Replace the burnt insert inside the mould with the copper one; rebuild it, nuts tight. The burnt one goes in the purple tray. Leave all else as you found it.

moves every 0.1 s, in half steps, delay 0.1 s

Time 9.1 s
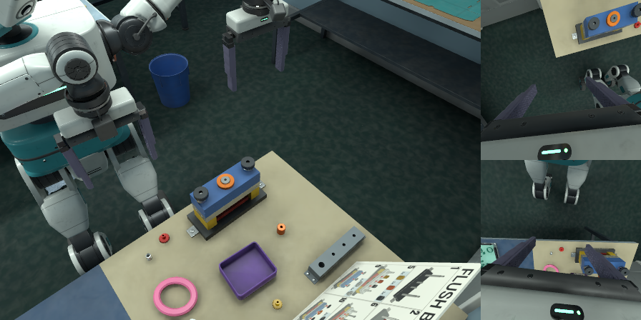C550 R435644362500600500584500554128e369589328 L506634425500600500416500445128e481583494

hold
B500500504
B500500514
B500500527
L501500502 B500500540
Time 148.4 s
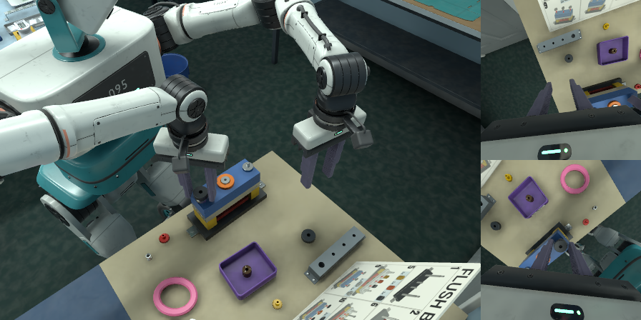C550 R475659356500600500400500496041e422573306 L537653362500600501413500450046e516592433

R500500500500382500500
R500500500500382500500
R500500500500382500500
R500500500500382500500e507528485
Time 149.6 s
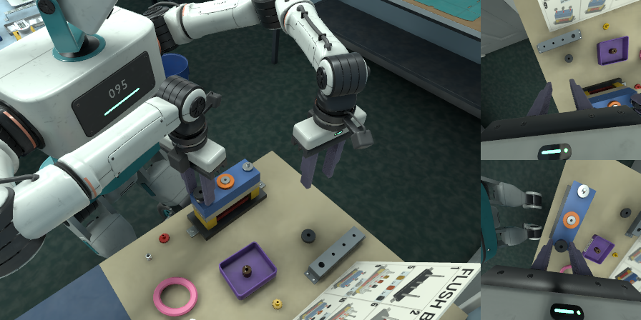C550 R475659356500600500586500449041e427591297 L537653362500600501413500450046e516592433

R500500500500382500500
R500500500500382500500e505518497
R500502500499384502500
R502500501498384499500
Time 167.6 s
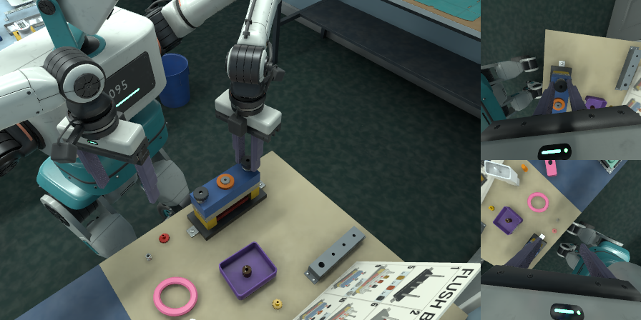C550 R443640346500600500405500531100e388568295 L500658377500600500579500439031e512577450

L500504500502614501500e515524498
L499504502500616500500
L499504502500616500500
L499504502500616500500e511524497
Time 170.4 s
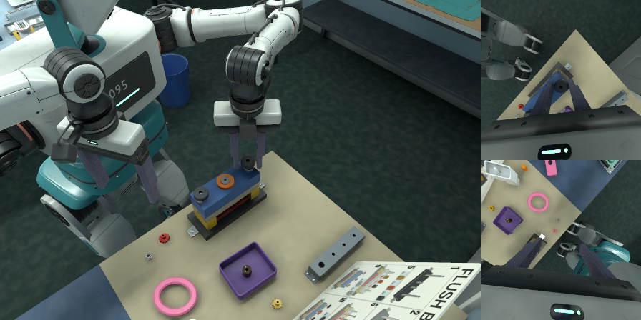C550 R443640346500600500405500531100e387568295 L500659377500600500600500503040e522606447

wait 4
L500500500500452500500e499488504
L500500500500402500500
L500498500500384500500
L500500500500382500500e497484503
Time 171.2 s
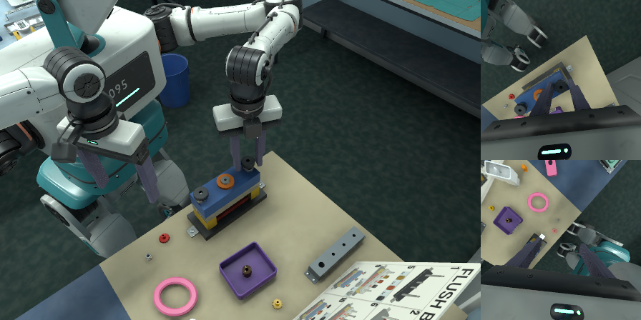C550 R443640346500600500405500531100e388568295 L500659377500600500593500538040e522604448

L500500500500382500500
L500498500500382500500
L500498500498382499500e496482505
L500500500500382500500
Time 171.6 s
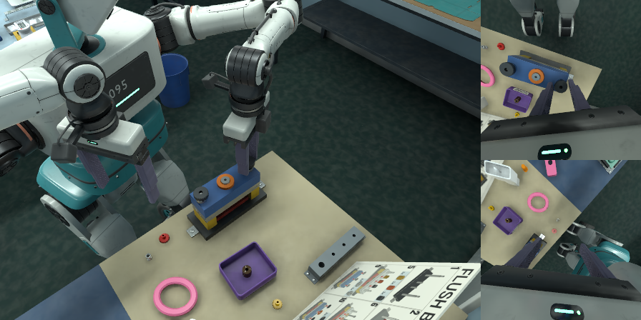C550 R443640346500600500405500531100e388568295 L500659377500600500529500596040e522602448

L500500500500382500500e495480503
L500500500500382500500
L498498499500382500500
L500500500500382500500e495480503
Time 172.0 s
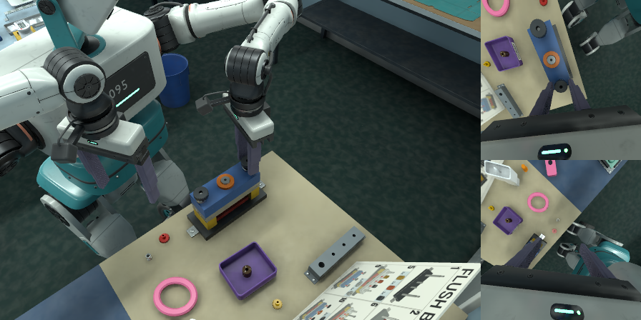C550 R443640346500600500405500531100e388568295 L500659377500600500443500582040e521597449

L500500500500382500500
L500500500500382500500e493478502
L500500500499382502500
L500498500500382500500
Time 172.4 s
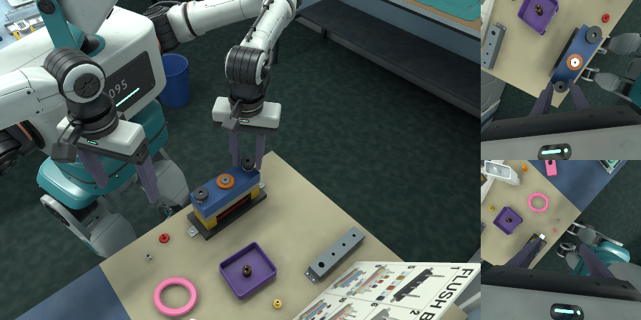C550 R443640346500600500405500531100e388568295 L500659377500600500400500508040e519593449

L499498502500382500500e491476503
L500500500500382500500
L500500500500382500500e491476503
L500500500499382502500
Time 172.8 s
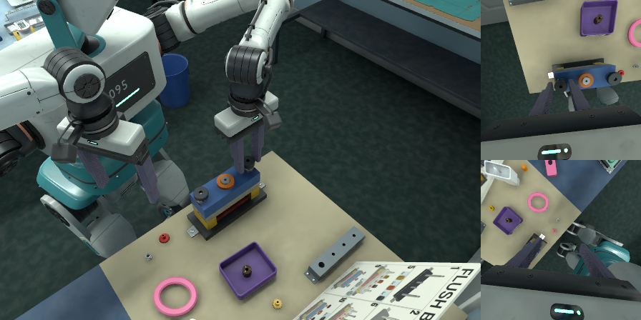C550 R443640346500600500405500531100e388568295 L500659377500600500432501427040e518588450

L500498500500382500500e489474503
L500500500500382500500
L500500500500382500500
L498500499500390500482e485472502
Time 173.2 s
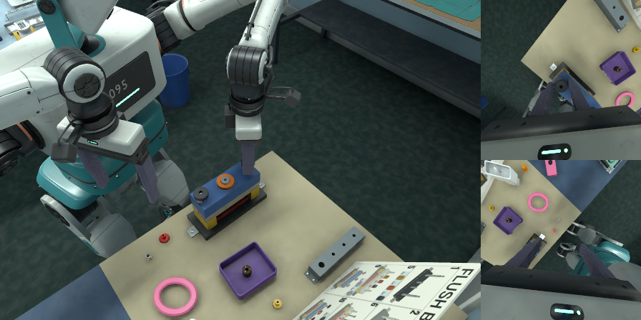C550 R443640346500600500405500531100e388568295 L500659377500600501514501401040e515583450

L500498500498428499500
L500498500498470499500
hold
hold
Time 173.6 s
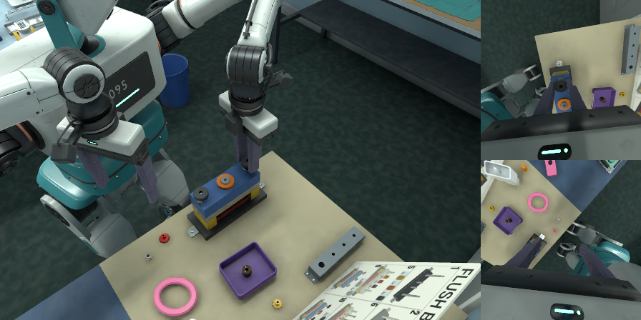C550 R443640346500600500405500531100e388568295 L500658377500600500564500423031e513579450

L500500500500500500500
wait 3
L500500500500550500500
L500500500500600500500
L500500500500618500500e515524500
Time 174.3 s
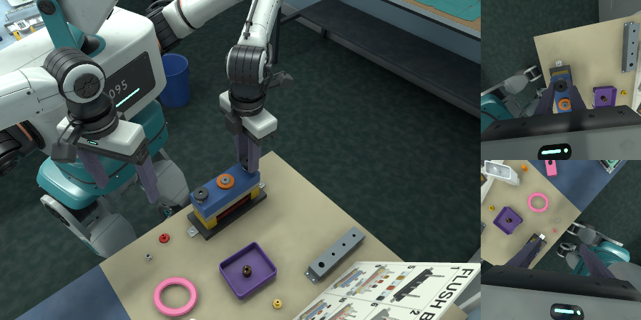C550 R443640346500600500405500531100e388568295 L500658377500600500553500415031e514580450

L500500500500618500500
L500500500500618500500
L500500500500618500500e509522498
L500500500500618500500
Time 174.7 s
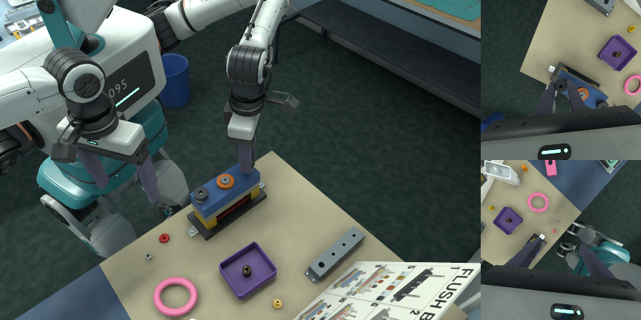C550 R443640346500600500405500531100e388568295 L500659377500600500467500406031e517587450

L500500500500620500500
L500500500500620500500e507520498
L500500500500618500500
L500500500500618500500
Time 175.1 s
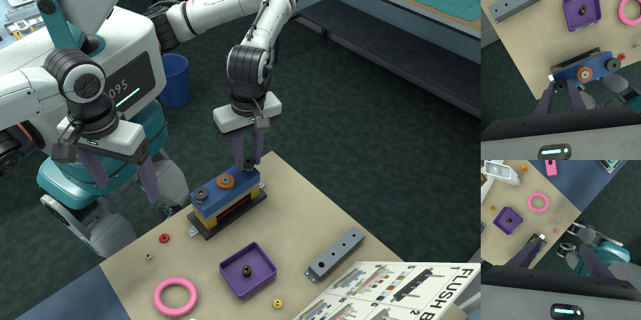C550 R443640346500600500405500532100e387568295 L500659377500600500402500478031e519592450

L500500500500620500500e507518498
L498500499500620500500
L498500499500618500500
L498500499500618500500e504516499
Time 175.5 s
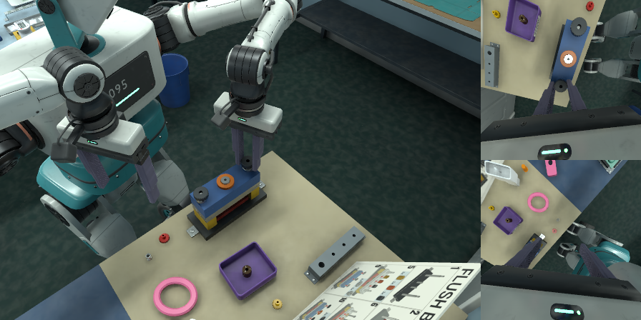C550 R443640346500600500405500531100e388568295 L500659377500600500415500553031e520596449

L498500499500620500500
L498500499500620500500
L498500499500620500500e503514497
L498500499500620500500
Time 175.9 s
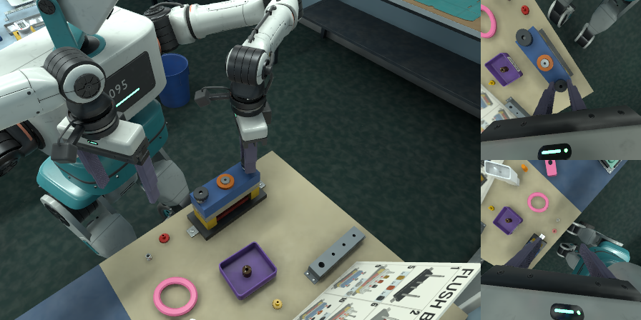C550 R443640346500600500405500531100e388568295 L500659377500600500489500599031e521600448

L498500499500618500500
L498500499500618500500e503516497
R500500500 L498500499500620500500
L498500501500620500500e502510501
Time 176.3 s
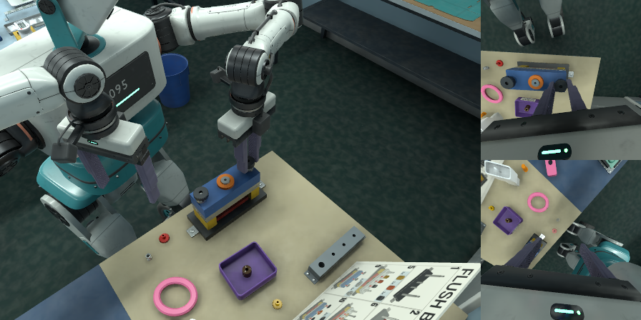C550 R443640346500600500405500531100e388568295 L500659377500600500571500571031e522603448

L498500501500610500510
L498500501500568500500
L499500502500524500500
L499500502500504500500
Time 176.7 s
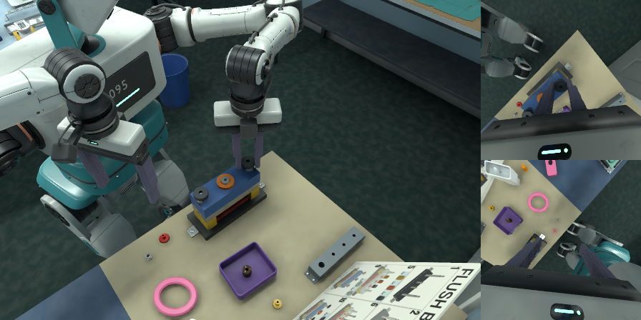C550 R443640346500600500405500531100e388568295 L500659377500600500600500504031e522606447

hold
L500500500
hold
hold
L500500500500450500500
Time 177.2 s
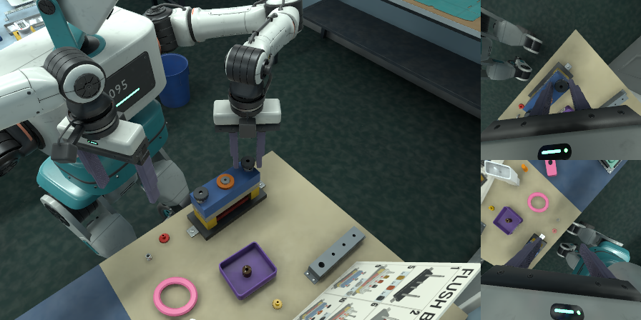C550 R443640346500600500405500531100e388568295 L500659377500600500600500502041e522606447

L500500500500400500500e498484506
L500500500500384500500
L500500500500382500500
L500500500499382502500e497486503
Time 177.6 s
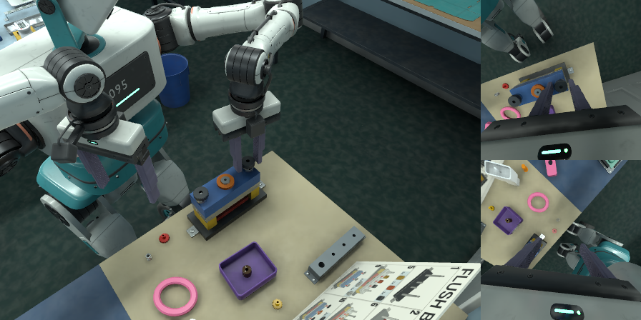C550 R443640346500600500405500531100e388568295 L500659377500600500582500557041e522603448

L500500500500382500500
L500500500500382500500
L500500500500382500500e496480505
L502500501500382500500
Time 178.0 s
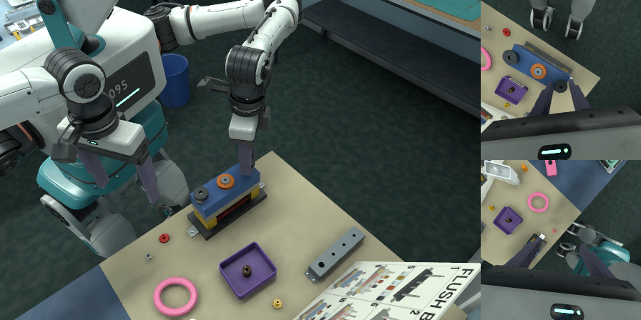C550 R443640346500600500405500531100e388568295 L500659377500600500507500600041e522601448

L500500500500382500500
L500500500500382500500e495482503
L500500500500382500500
L498498499500382500500
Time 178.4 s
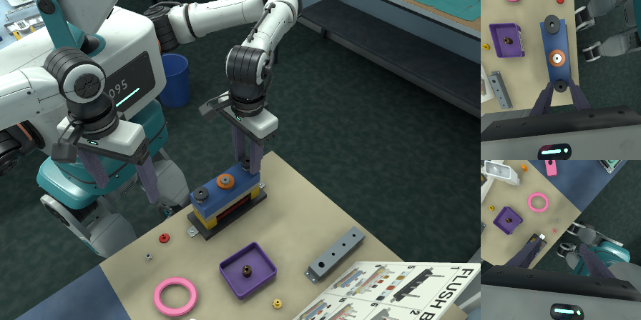C550 R443640346500600500405500531100e388568295 L500659377500600500426500568041e521597449

L500500500500382500500e493478502
L500500500500382500500
L500500500500382500500
L500500500499382502500e493478504
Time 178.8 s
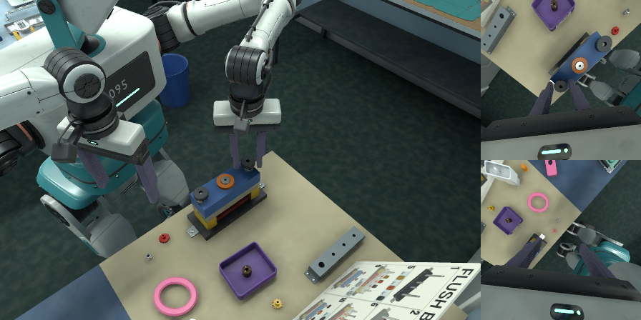C550 R443640346500600500405500531100e388568295 L500659377501600500401501485041e519592449

L500500500499382502500
L500500500500382500500
L500500500500382500500e489476501
L500500500500382500500
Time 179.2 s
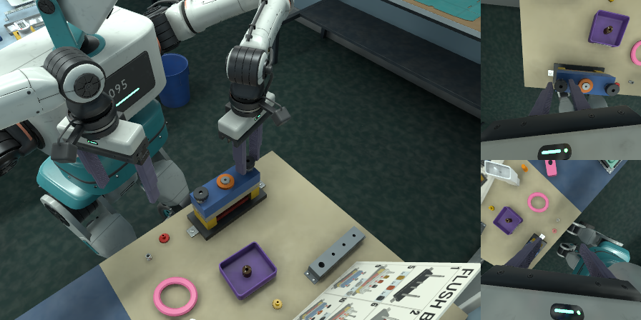C550 R443640346500600500405500531100e388568295 L500659377500600500450500414041e518588450

L498498499500382500500e487472502
L500500500500382500500
L500500500500390500481
L500500500500428500500
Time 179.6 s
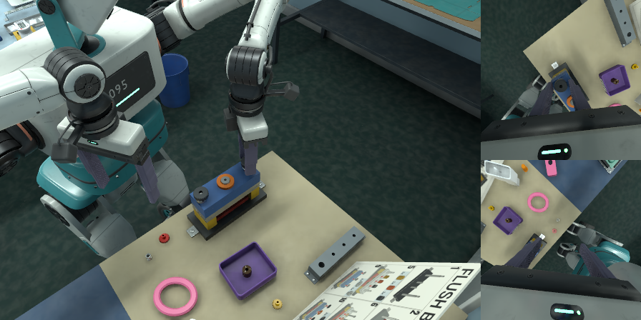C550 R443640346500600500405500531100e388568295 L500659377500600500536500407041e515582450

L500500500498470499500
hold
hold
hold
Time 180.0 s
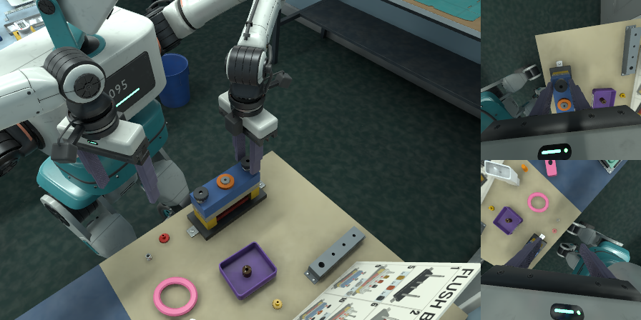C550 R443640346500600500405500531100e388568295 L500659377500600500564500424041e514581450

hold
hold
hold
L498500499502550501500e502504499
L498500499502600501500
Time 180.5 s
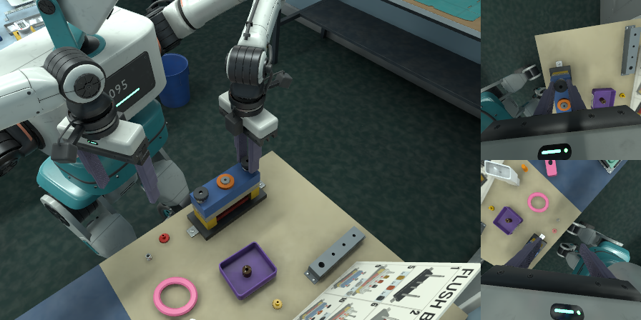C550 R443640346500600500405500531100e388568295 L500659377500600500564500423030e514581450

L498500499500618500500
L500500500500618500500e513524500
L500500500502618501500
L500500500502618501500
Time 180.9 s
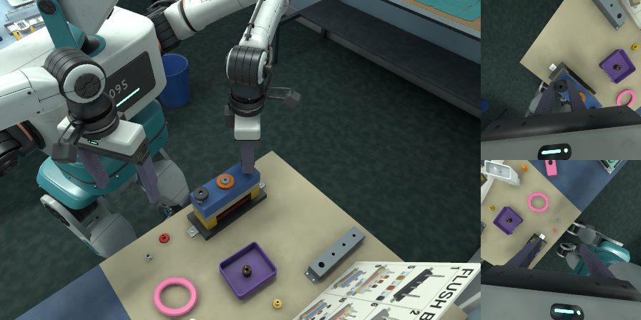C550 R443640346500600500405500531100e388568295 L500659377500600500489500401030e516585450

L500500500500620500500e507522496
L500500500500620500500
L500500500501618498500
L500500500501618498500e506518493
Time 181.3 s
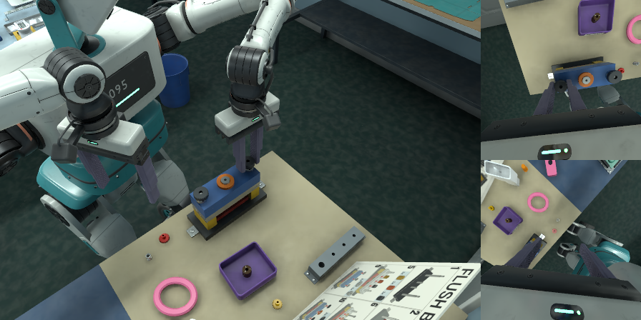C550 R443640346500600500405500532100e388568295 L500659377500600500415500447030e519591450

L500500500501620498500
L500500500501620498500
L500500500501618498500e505516497
L500500500501618498500
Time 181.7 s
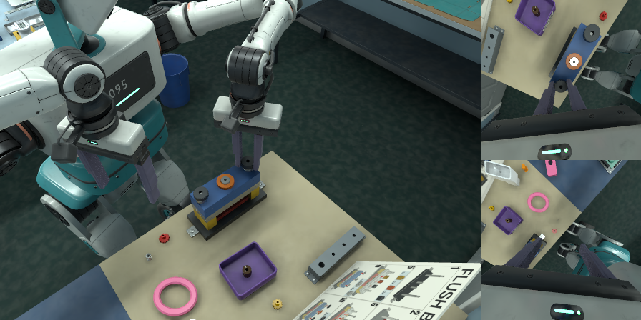C550 R443640346500600500405500531100e388568295 L500659377500600500406500534030e520596449

L500500500500620500500e504514499
L500500500498620499500
L500500500498618499500
L500500500498618499500e502514499
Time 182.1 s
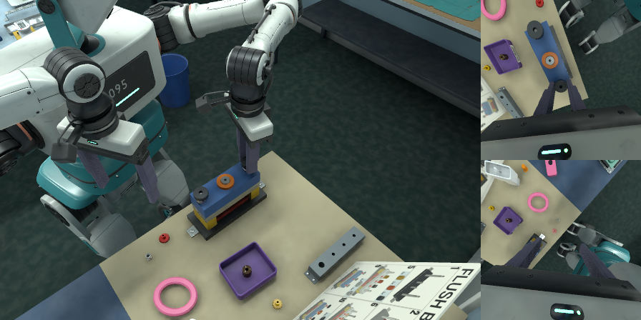C550 R443640346500600500405500531100e388568295 L500659377500600500468500595030e521599449

L498500499498618499500
L498500499500620500500
L500500500500620500500e502514499
L500500500500618500500
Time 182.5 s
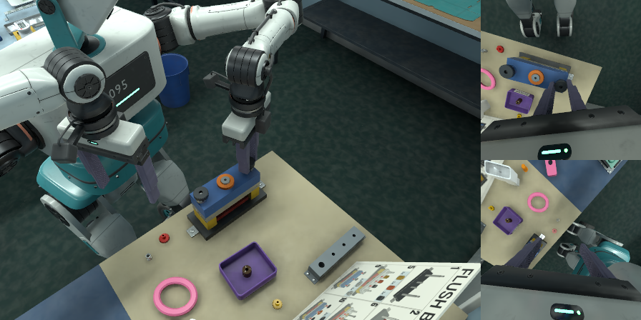C550 R443640346500600500405500531100e388568295 L500659377500600500554500584030e522603448

L500500500500618500500
L500500500500612500510e502512499
L498500499500570500500
L500500500500524500500
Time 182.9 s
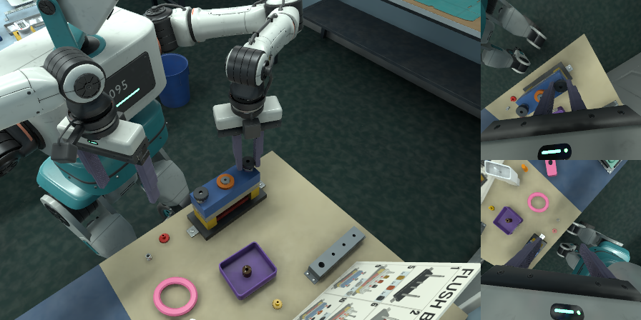C550 R443640346500600500405500531100e388568295 L500659377500600500599500513030e522606447

hold
L500500500
hold
hold
L500500500500450500500
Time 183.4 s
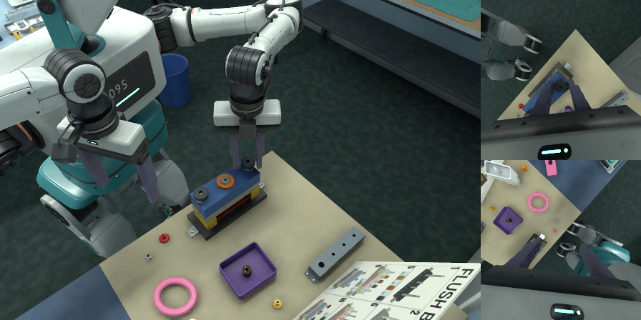C550 R443640346500600500405500531100e388568295 L500659377500600500600500502040e522606447

L500500500500402500500
L500500500500384500500e498484506
L500500500500382500500
L500498500500382500500
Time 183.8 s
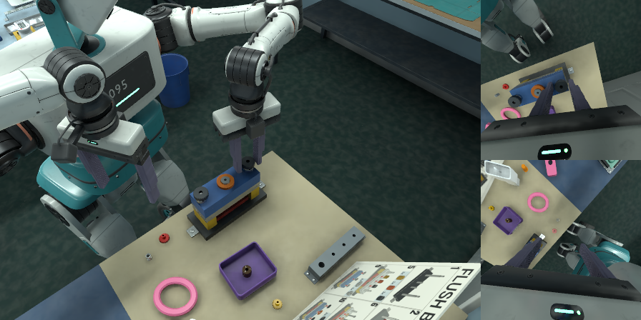C550 R443640346500600500405500531100e388568295 L500659377500600500582500557040e522604447

L500500500500382500500e496482505
L500500500500382500500
L500500500500382500500
L500500500500382500500e496482505
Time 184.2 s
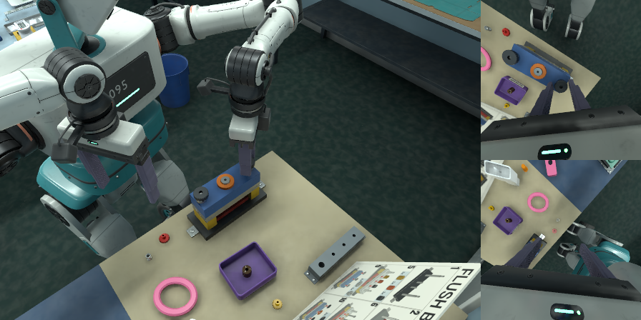C550 R443640346500600500405500531100e388568295 L500659377500600500496500600040e521600448

L500500500500382500500
L500498500500382500500
L500500500500382500500e495480503
L500500500500382500500
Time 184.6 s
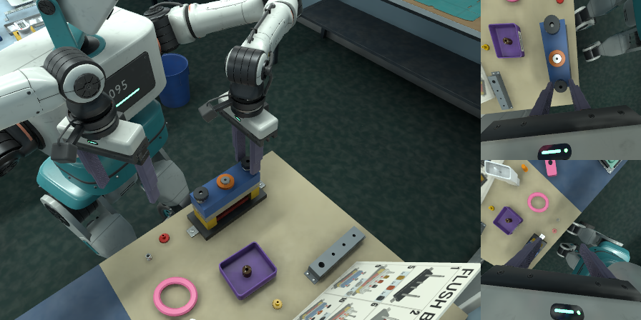C550 R443640346500600500405500531100e388568295 L500659377500600500427500568040e521597449

L500500500500382500500
L500500500500382500500e493478502
L500500500500382500500
L500500500500382500500
